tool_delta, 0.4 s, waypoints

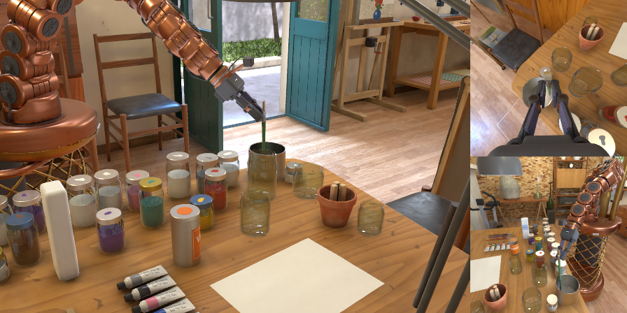R 65 388 1225, 72 68 -16, -31 10 -95, 11. Camera 593, 0 39 92, 100 0 0

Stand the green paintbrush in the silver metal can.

R500501500500500500535
